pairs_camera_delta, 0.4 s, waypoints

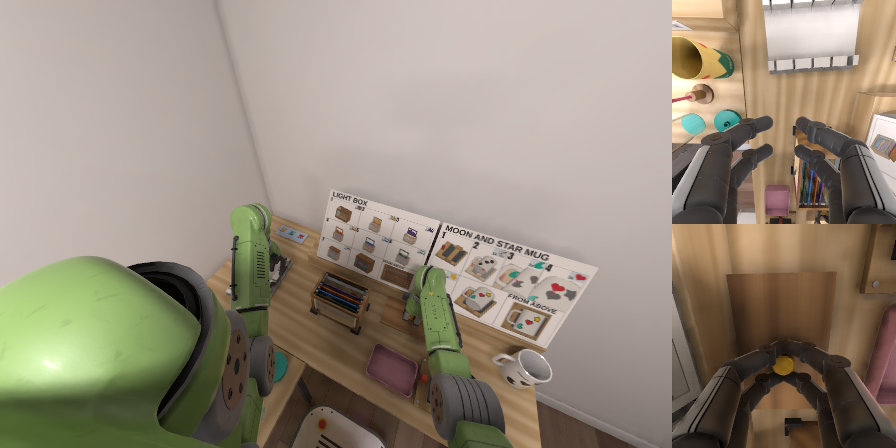R 276 342 834, 0 70 71, -42 64 -64, 0, tips 19 -3 146, 18 6 146, -18 3 146, -18 -6 146. L -207 168 727, 0 70 71, 44 -64 63, 24, tips 18 20 147, 18 -20 147, -18 -20 147, -18 21 147. Base. Head 26 45. Camera 1684, 0 -70 -71

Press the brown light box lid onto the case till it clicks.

R: position x=+0 y=-66 z=-67 rotation rx=+0.0 ry=+0.0 rz=-0.1 thumb thumb_x=-1 thumb_y=+31 thumb_z=-23 index index_x=+0 index_y=-42 index_z=-34 middle middle_x=+0 middle_y=-43 middle_z=-36 ring ring_x=+0 ring_y=+42 ring_z=-34 | L: position x=-1 y=+1 z=+0 rotation rx=+0.1 ry=-0.4 rz=-0.4 grip=+1 thumb thumb_x=+0 thumb_y=+0 thumb_z=+0 index index_x=+0 index_y=+0 index_z=+0 middle middle_x=+0 middle_y=+0 middle_z=+0 ring ring_x=+0 ring_y=+0 ring_z=+0 | base forward=+0 left=+0 turn_left=-0.1 | head pan=-0.5 tilt=+0.1
